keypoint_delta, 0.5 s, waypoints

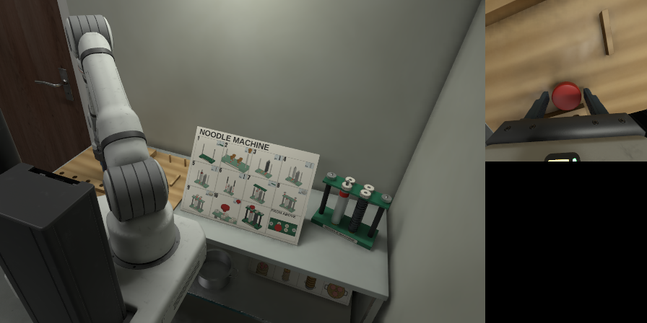R -447 772 984, 1 100 0, 84 -1 -55, 68. Base. Camera 814, 4 57 82, 100 -6 0

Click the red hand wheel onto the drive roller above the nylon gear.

R501500500534500476465501522
